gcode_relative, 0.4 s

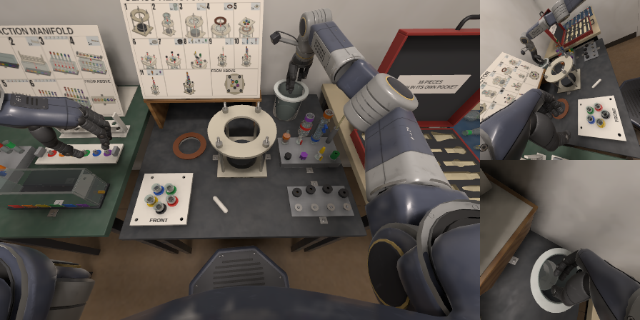R 709 -253 107, -31 7 -95, 92 -23 -32, 15, tips 15 32 124, 24 62 125, 6 62 125, -10 40 66, -22 39 59. L 365 294 245, 0 -1 -100, -43 90 -1, 35, tips 15 -22 124, 21 -72 125, 4 -72 125, -12 -73 122, -28 -75 109. Base. Camera 103 -5 569, 53 -5 -84, -8 -100 0

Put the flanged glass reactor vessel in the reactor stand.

T1 G91 G1 X0.5 Y-0.3 Z-46.2 A0.0 B0.0 C0.0 S15.3
T2 G91 G1 X0.0 Y0.0 Z0.0 A0.0 B0.0 C0.0 S35.3
